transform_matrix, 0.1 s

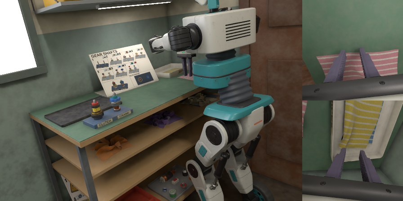R 714 -317 106, 40 -3 -92, 89 27 38, 36. L 442 -124 42, -1 0 -100, 100 9 -1, 36. Base. Camera -799 937 429, 81 -49 -31, -55 -83 -14
right matrix: -0.232 0.888 0.398 0.714 0.964 0.265 -0.030 -0.317 -0.133 0.376 -0.917 0.106; gripper: 0.036
left matrix: -0.086 0.996 -0.010 0.442 0.996 0.086 0.002 -0.124 0.003 -0.010 -1.000 0.042; gripper: 0.036
base: 0.000 0.000 0.000

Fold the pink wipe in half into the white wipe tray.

right matrix: -0.232 0.888 0.398 0.714 0.964 0.265 -0.030 -0.317 -0.132 0.376 -0.917 0.106
left matrix: -0.081 0.997 -0.003 0.446 0.997 0.081 -0.001 -0.147 0.000 -0.003 -1.000 0.036
